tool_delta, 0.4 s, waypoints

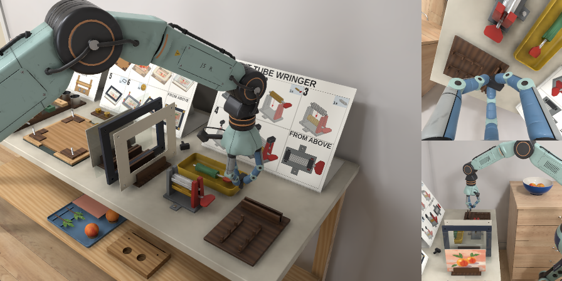R 74 578 772, 1 100 0, 59 -1 81, 13, tips 0 -13 145, 13 8 146, -14 7 145. Base. Camera 697, 0 52 85, 100 0 0

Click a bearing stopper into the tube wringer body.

R584467478499500501507t500525483i467481473m533483474 B500500500
